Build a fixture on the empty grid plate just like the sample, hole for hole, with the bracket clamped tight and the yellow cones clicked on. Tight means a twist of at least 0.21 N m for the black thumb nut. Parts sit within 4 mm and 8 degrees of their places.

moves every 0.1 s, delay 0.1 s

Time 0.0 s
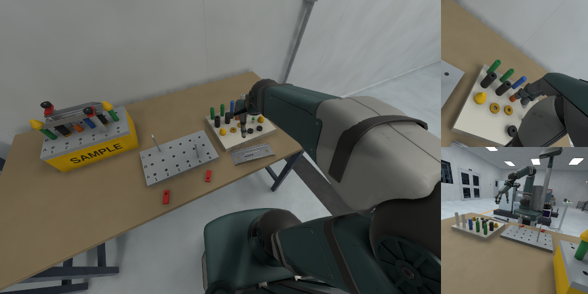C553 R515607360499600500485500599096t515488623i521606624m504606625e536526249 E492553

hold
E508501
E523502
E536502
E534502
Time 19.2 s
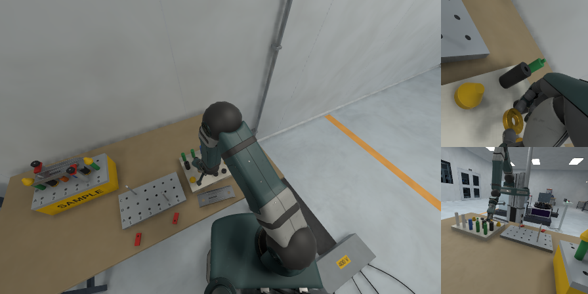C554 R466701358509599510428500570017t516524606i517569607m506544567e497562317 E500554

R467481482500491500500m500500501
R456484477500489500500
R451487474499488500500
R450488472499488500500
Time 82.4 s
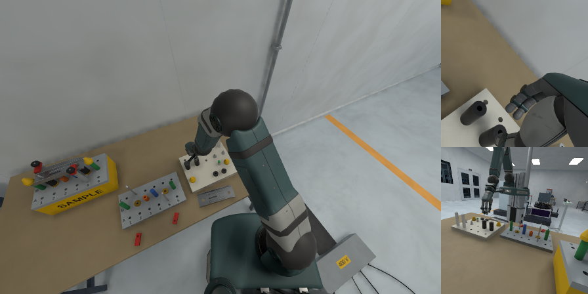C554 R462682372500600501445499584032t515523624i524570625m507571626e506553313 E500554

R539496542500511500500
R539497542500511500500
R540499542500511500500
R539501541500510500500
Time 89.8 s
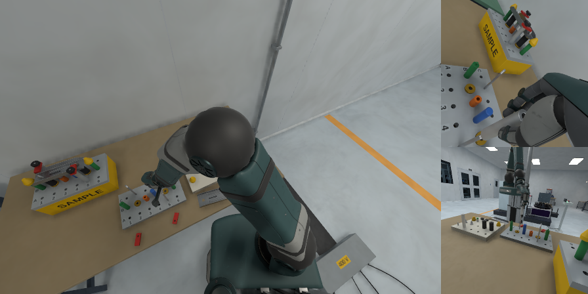C554 R425666318499600505410497543012t516533625i524560625m506558626e495540283 E500554

R500504500
R500505500
R500503500501499500500
hold
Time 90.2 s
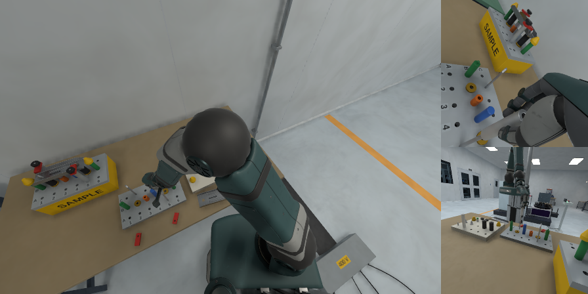C554 R424668318499600505410497543012t516533625i524560625m506558626e494541284 E500554

R501499500500500500500
hold
R500500500
R500504500
R500507500
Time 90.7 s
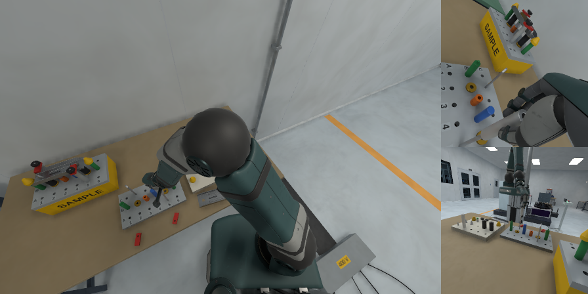C554 R424668318499600505410497543012t516533625i524560625m506558626e494542284 E500554

R500509500
R500510500
R501512500
R501513500
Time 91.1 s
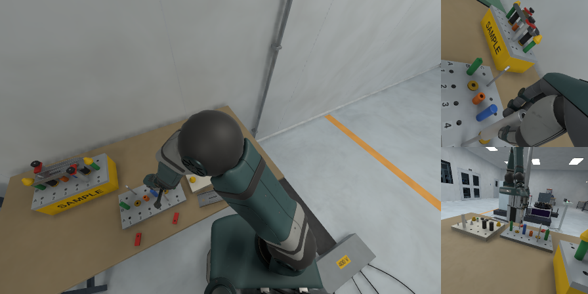C554 R424672318499600505410497543012t516533625i524560625m506558626e491544285 E500554

R500515500t500513496m500491495
R500517500
R501519500
R500520500
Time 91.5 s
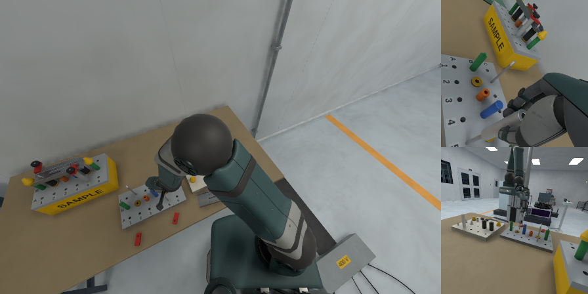C554 R425679318499600505410497543012t516532625i524560625m506558625e486549288 E500554

R500521500
R500522500
R500521500
R501520500
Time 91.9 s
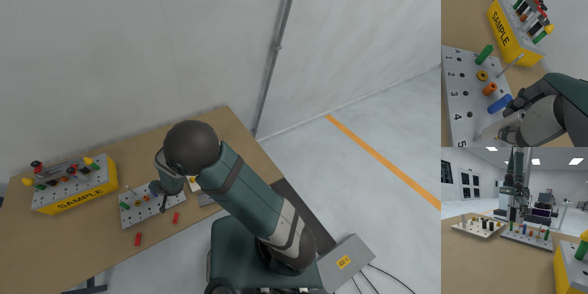C554 R425688318499600505410497543012t516532625i524559625m506558625e481555291 E500554

R501517500
R500515500
R500511500
R501508500
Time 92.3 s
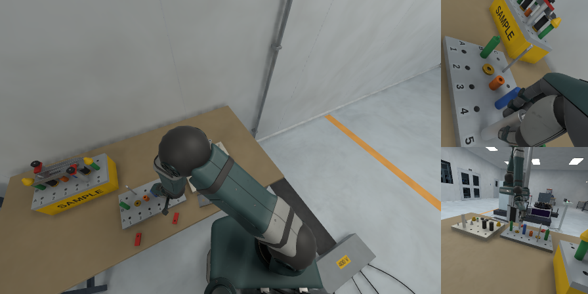C554 R424696318499600505410497543012t516532625i524559625m506558625e478561293 E500554

hold
hold
hold
R500501500t499510497i499496498m500494497
Rt500503499i500499499m500498499
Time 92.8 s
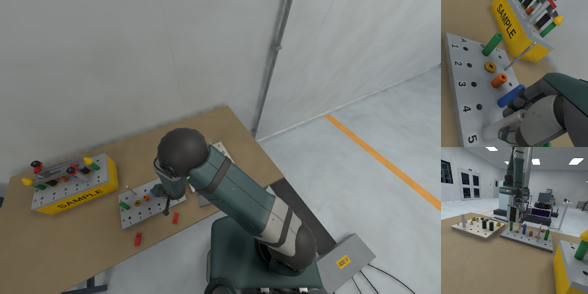C554 R425697318499600505410497543012t515532625i524559625m506558625e477561293 E500554

Rt500499500i500501500m500501500
Rt500497500i500503500m500503500
R500500500t500495500i500505500m500505500
Rt500485499i500516500m500515500
Rt500488499i500513500m500515500
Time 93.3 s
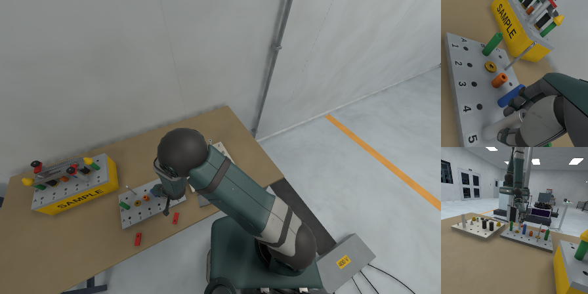C554 R425697318499600505410497543021t515527625i524564625m506563625e477561293 E500554

Rt500493500m500510500
Rm500503500
hold
R500498500
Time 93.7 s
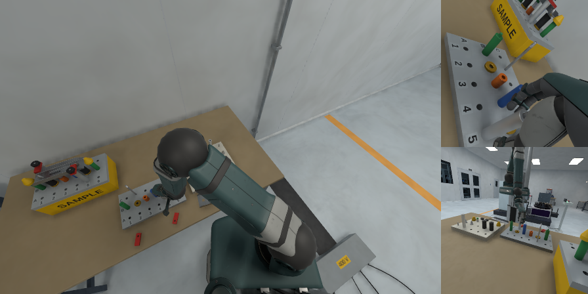C554 R425697318499600505410497543043t515518625i524575625m506576625e477561293 E500554

R500488500
R501477500
R501465500
R501459502500501500500
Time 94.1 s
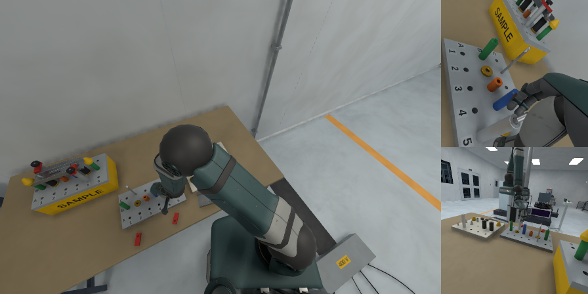C554 R425688318499600505410497543043t515518625i524576625m506576625e482554290 E500554

R505466508500502500500
R511478516499505500500
R518490528499508500500
R525498540499511499500
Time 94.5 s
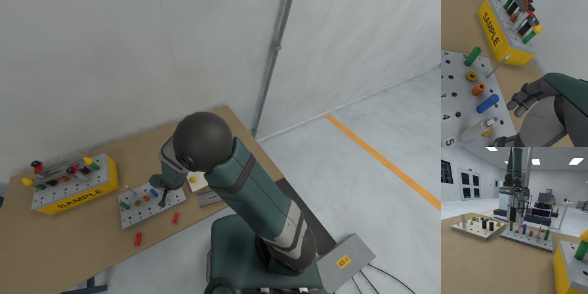C554 R429678324499600505413497549043t515518625i524576625m506576625e490547290 E500554

R529503547499513499500
R531506549499514500500
R532507549499514500500
R532508550499514500500
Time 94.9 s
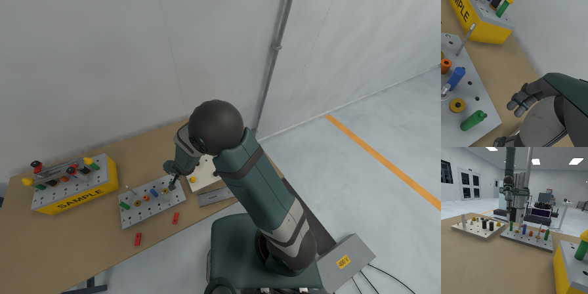C554 R441680344500600502424498565043t515518625i524576625m506576625e495549300 E500554

R532508550499514500500
R533510549499513500500
R531511547499512500500
R529512543500511500500
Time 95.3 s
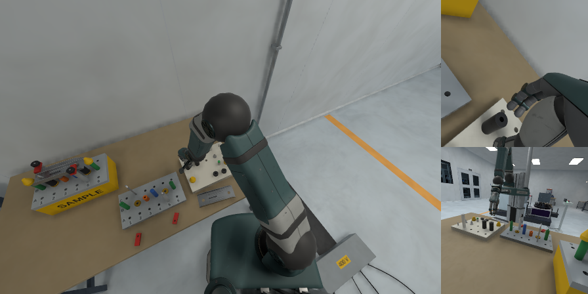C554 R453684363500600500438500579043t515518625i524576625m506576625e500554310 E500554

R522513532500508500500
R514512519500505500500
R507509510
R503506504
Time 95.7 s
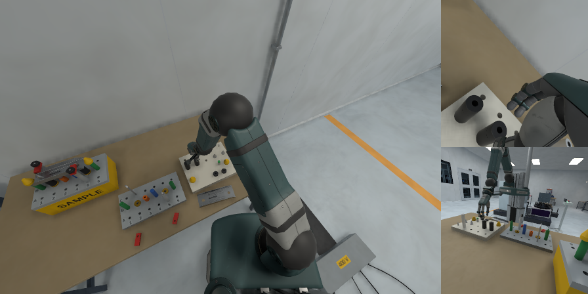C554 R459689373500600499445500584043t515518625i524576625m506576625e501558316 E500554

R502503502
hold
hold
hold
R500508500
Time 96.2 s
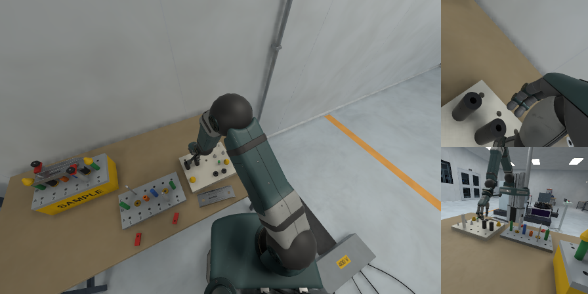C554 R460690373500600500445500584043t515518625i524576625m506576625e501559317 E500554

R500517500
R499521500
R499519500
R500512500
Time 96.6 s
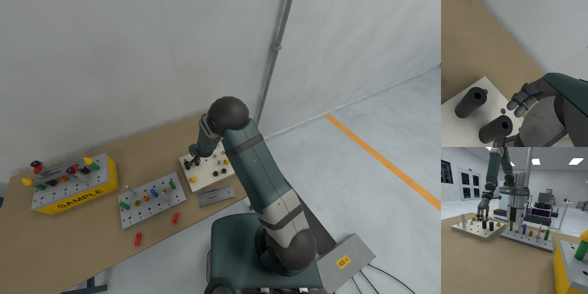C554 R460696373500600500445500584043t515518625i524576625m506576625e499565320 E500554

hold
hold
hold
Rt500507499i500496500m500495500
R500500500t500507499
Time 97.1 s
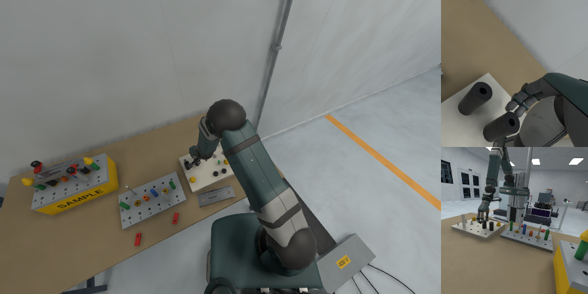C554 R460698373500600500445500584042t515518625i524575625m506575625e499566320 E500554

Rt500505500i500496500m500495500
Rt500503500i500496500m500495500
Rt500502500i500496500m500495500
Rt500503500i500496500m500495500
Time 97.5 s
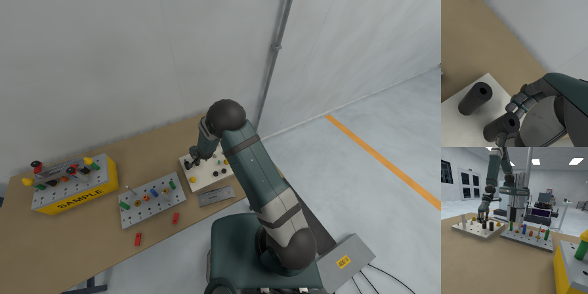C554 R460698373500600500445500584029t515525624i524570625m506568625e499566320 E500554

Rt500503500i500496500m500495500
Rt500499500i500496500m500499500
Ri500496500m500501500
Rt500504499i499500500m500497499
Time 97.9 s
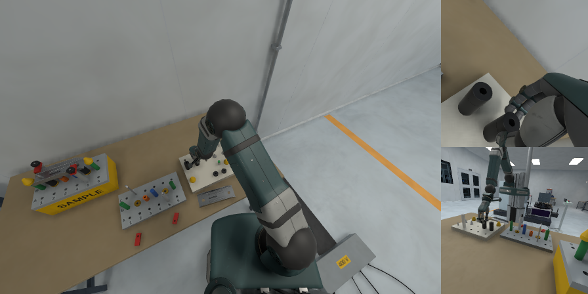C554 R460698373500600500445500584026t515525624i524566625m506565626e499566320 E500554

Rt501513497i499497499m500494498
Rt501514497m500493498
R500496500t501514497i499495499
R500488500i499494498m499493497
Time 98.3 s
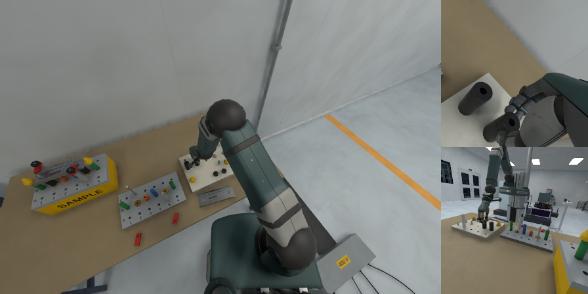C554 R460698373500600500445500584023t516527624i524566625m507564625e499565320 E500554

R500479500t501514497m499492497
R499471499i499493498
R495464494500498500500t501515496m500492497
R488459488500496500500t501517495i499492498m500491497
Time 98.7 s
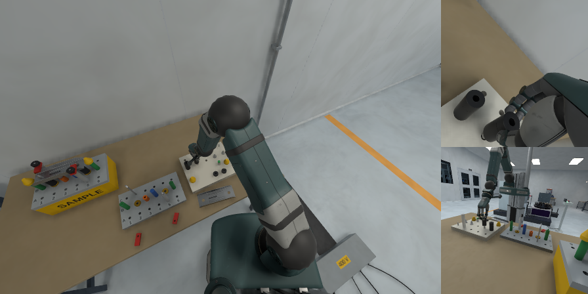C554 R459689373500600500445500584022t516528624i524566625m506564625e502557315 E500554

R482461481500495500500t501519494i499491498m500490496
R478467477500494500500
R473476472500492500500
R467486467500490500500
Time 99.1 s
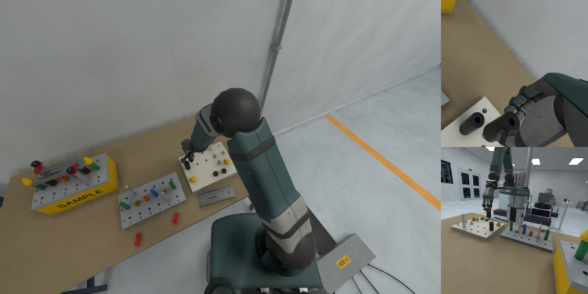C554 R452674365500600501438499579022t516528624i524565625m506564625e502547304 E500554

R463493462499489500500
R461495460499489500500
R462496461499489500500
R463499461500489500500
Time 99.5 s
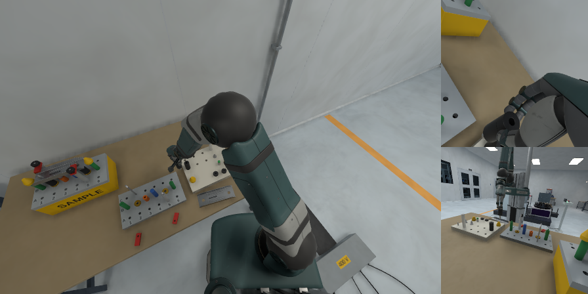C554 R437670349500600500427500568022t516528624i524565625m506564625e497546297 E500554

R466508465500490500500
R471521469500492501500
R476531475500494501500
R480537479499495500500
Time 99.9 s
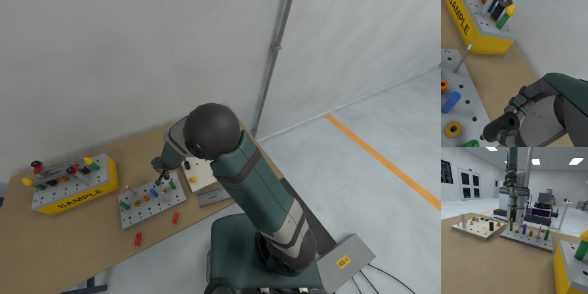C554 R424676336500600500418500557022t516528624i524565625m506564625e488551295 E500554

R485533484500496500500
R492524490
R496515495500499501500t500518494i498491497
R499509497
